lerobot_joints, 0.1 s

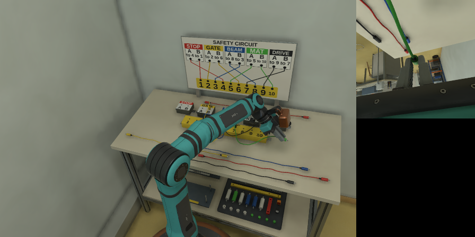R joints 18 -5 112 -44 68 91, 558 -316 152, -4 -66 -75, 100 -6 0, 12. Base. Camera -440 -353 1150, 66 38 -66, 39 -91 -14
{"j1.pos": 18.4, "j2.pos": -4.9, "j3.pos": 111.8, "j4.pos": -43.8, "j5.pos": 67.6, "j6.pos": 90.7, "grip.pos": 11, "forward.pos": 0.0, "left.pos": 0.0, "turn_left.pos": 0.0}

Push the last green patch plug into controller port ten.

{"j1.pos": 21.1, "j2.pos": -0.8, "j3.pos": 101.1, "j4.pos": -19.5, "j5.pos": 76.4, "j6.pos": 82.3, "grip.pos": 0, "forward.pos": 0.1, "left.pos": 0.1, "turn_left.pos": 0.0}
